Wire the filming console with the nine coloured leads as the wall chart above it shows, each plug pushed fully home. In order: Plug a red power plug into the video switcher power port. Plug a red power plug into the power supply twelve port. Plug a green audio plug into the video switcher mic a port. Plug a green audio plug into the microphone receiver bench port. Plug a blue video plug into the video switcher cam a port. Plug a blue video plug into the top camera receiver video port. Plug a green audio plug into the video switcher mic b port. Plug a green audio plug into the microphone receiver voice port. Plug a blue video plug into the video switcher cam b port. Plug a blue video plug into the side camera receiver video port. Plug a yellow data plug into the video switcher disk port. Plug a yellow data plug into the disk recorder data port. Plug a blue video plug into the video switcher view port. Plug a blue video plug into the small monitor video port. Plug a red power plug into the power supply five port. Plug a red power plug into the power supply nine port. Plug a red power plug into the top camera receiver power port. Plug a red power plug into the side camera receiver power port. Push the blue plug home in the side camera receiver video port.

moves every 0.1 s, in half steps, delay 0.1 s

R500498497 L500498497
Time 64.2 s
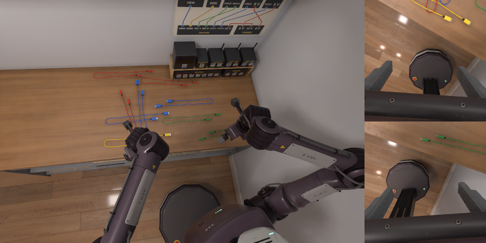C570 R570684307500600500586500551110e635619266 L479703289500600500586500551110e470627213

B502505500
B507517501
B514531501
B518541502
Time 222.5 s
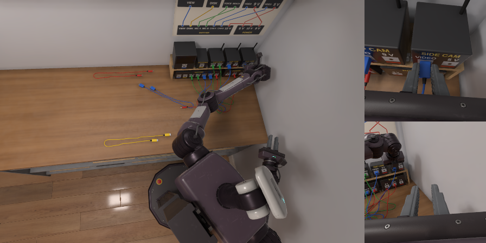C570 R641719316532509594595500468020e616750181 L628745440492570571599499512019e554714356

hold
hold
hold
hold
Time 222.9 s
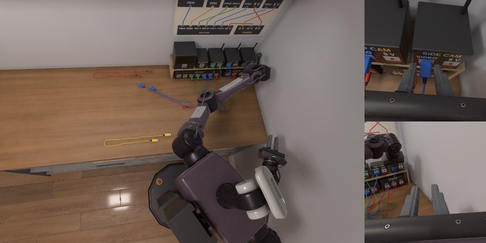C570 R640719316532508594595500468020e616750181 L627745440491570570599500513029e554714356

L501494494
L499482486
L498468471500502500500
L501460456500506500500
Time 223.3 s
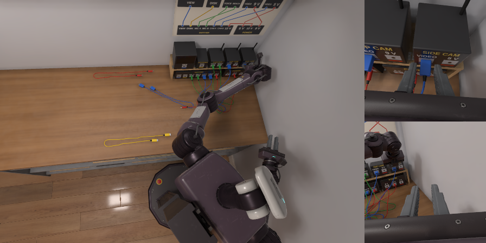C570 R641719316532509594595500468020e616750181 L628742437492571570599499512029e553715356

L506462444500512500500
L509472431500522500500
L510486423500530500500
L511498420500534500500
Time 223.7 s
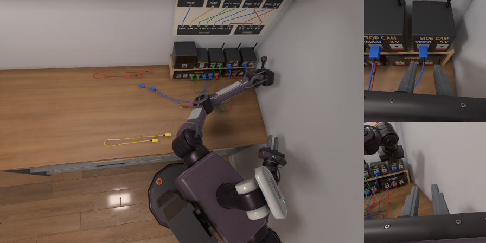C570 R641719316532509594595500468020e616750181 L630736422503570571600499496029e547723353

L512506419501534502500
L514512418501534502500
L515516419498536501500
L512518419498536501500
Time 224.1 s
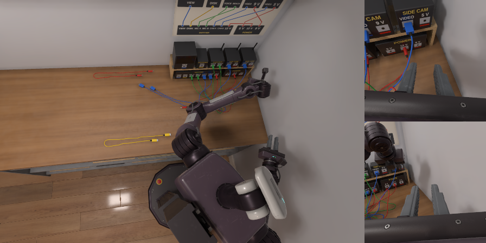C570 R641719316532509594595500468020e616750181 L633738405521570568595500470029e541734347

L512518419500534500500
L512516419500534500500e488532466
L512516416500534500500e493530465
L512516416500534500500
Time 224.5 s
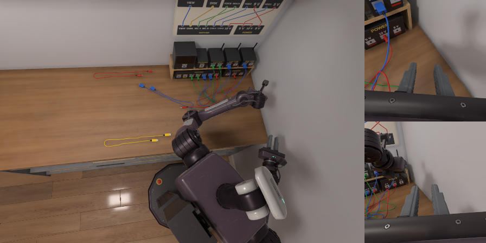C570 R641719316532509594595500468020e616750181 L636742387539570560584500446029e538742339

L512516419498534501500
L512516422498534501500
L508514430500530500500
L505512442500524500500
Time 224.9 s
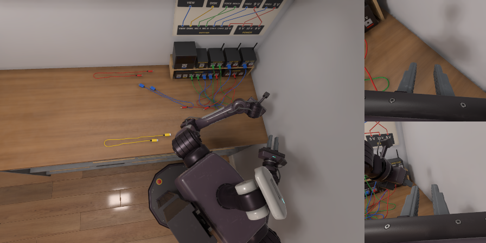C570 R641719316532508594595500468020e616750181 L639746370552571548568500427029e536749330

L505508458500516500500
L504504479499508498500
hold
L497498500
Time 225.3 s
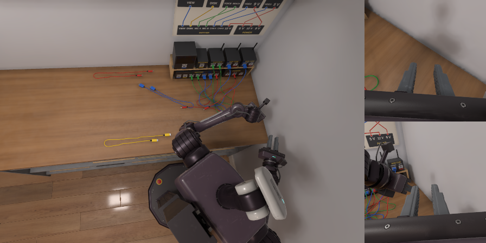C570 R641719316532509594595500468020e616750181 L640747365556571544562500422029e535750327

hold
hold
B499501505
B495505516
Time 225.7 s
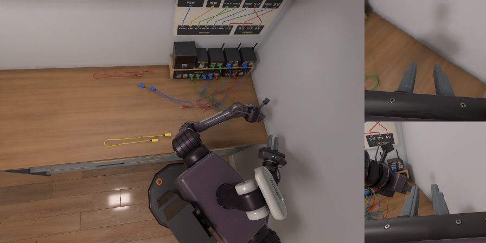C570 R640719317532508594595500468020e616750182 L639747365555571544563500422029e535750326

L497498500 B491509531
B486513544
B483516555
B480518564
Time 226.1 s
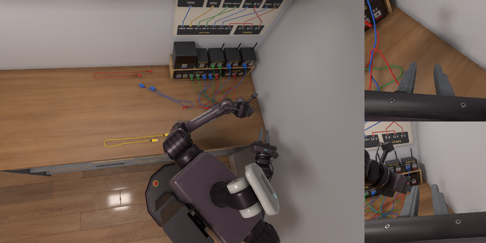C570 R622719329520508598598500480020e615750192 L615747377549571551572500431029e516750325

B479519569
B478520572
B478520570
B479519567
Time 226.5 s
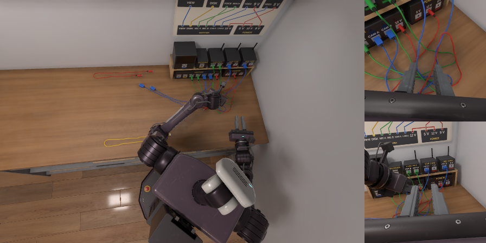C570 R588719345498509600600500502020e611750209 L570747390537571560585499448029e485750318

B482516559
B485513550
B488511538
B493507524
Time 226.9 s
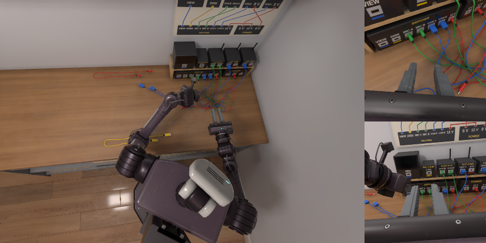C570 R561719351483509598598499517020e605750221 L537747393528571565592499462029e465750309

B497503510
hold
hold
hold
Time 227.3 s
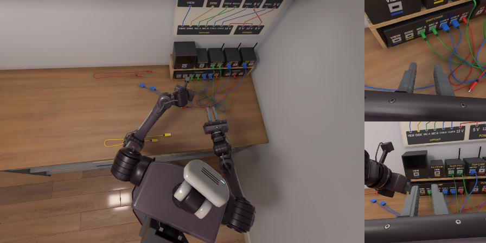C570 R559719351481509598598500519020e605750222 L534747393526571566593499463029e462750308

hold
hold
hold
hold
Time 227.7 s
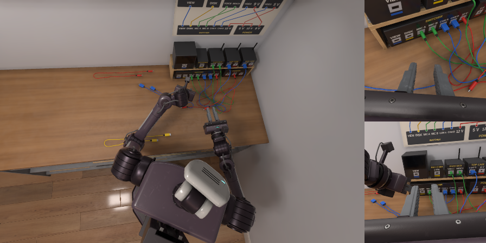C570 R559719351481509598598500519020e605750222 L534747393526571566593499463029e462750308

hold
hold
hold
L499496496500502500496
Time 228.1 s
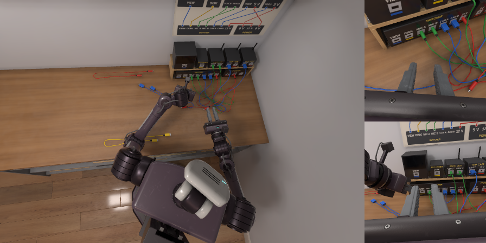C570 R559719351481509598598500519020e605750222 L534747393526571566593499463029e462750308

L495484484504508499500
L486474470508514497500
L478486456512520493500
L474506444514526492500
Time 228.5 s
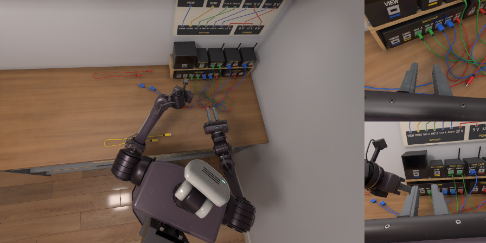C570 R559719351481508598598500519020e605750222 L531744387535566566589499454025e461754300

L469518438514530492500
L469520435514532492500e402496432
L468520431511532491500e408488430
L467522426508534494500e425484424
